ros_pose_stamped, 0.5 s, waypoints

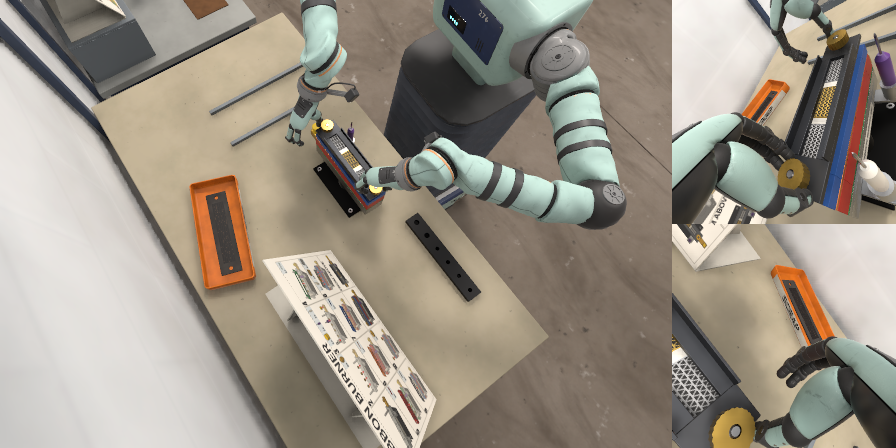R 559 11 145, -20 -4 -98, 96 18 -21, 48, tips 13 9 105, 18 70 105, 3 71 105. L 505 214 153, -4 -6 -100, -82 57 0, 31, tips 13 -17 105, 17 -61 106, 3 -61 106. Base. Camera 780 454 940, -18 -26 -95, -85 53 2
right_pose: {position: {x: 0.5587, y: 0.0110, z: 0.1452}, orientation: {x: -0.634, y: -0.766, z: 0.080, w: 0.066}}
right_gripper: {position: 0.0485}
right_thumb: {thumb_x: 0.0127, thumb_y: 0.0094, thumb_z: 0.1046}
right_index: {index_x: 0.0182, index_y: 0.0704, index_z: 0.1053}
right_middle: {middle_x: 0.0029, middle_y: 0.0707, middle_z: 0.1053}
left_pose: {position: {x: 0.5047, y: 0.2141, z: 0.1529}, orientation: {x: 0.463, y: -0.886, z: 0.017, w: 0.032}}
left_gripper: {position: 0.0308}
left_thumb: {thumb_x: 0.0126, thumb_y: -0.0174, thumb_z: 0.1048}
left_index: {index_x: 0.0175, index_y: -0.0608, index_z: 0.1055}
left_middle: {middle_x: 0.0031, middle_y: -0.0607, middle_z: 0.1056}
base: {forward: 0.0000, left: 0.0000, turn_left: 0.000}

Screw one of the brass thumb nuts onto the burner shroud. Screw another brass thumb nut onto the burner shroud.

right_pose: {position: {x: 0.5301, y: 0.0232, z: 0.1461}, orientation: {x: -0.613, y: -0.781, z: 0.119, w: -0.007}}
right_gripper: {position: 0.0430}
right_thumb: {thumb_x: 0.0123, thumb_y: 0.0123, thumb_z: 0.1044}
right_index: {index_x: 0.0182, index_y: 0.0664, index_z: 0.1053}
right_middle: {middle_x: 0.0039, middle_y: 0.0667, middle_z: 0.1053}
left_pose: {position: {x: 0.5043, y: 0.2134, z: 0.1533}, orientation: {x: 0.463, y: -0.886, z: 0.016, w: 0.032}}
left_gripper: {position: 0.0313}
left_thumb: {thumb_x: 0.0124, thumb_y: -0.0166, thumb_z: 0.1050}
left_index: {index_x: 0.0176, index_y: -0.0613, index_z: 0.1051}
left_middle: {middle_x: 0.0032, middle_y: -0.0609, middle_z: 0.1057}
base: {forward: -0.0002, left: 0.0000, turn_left: 0.000}
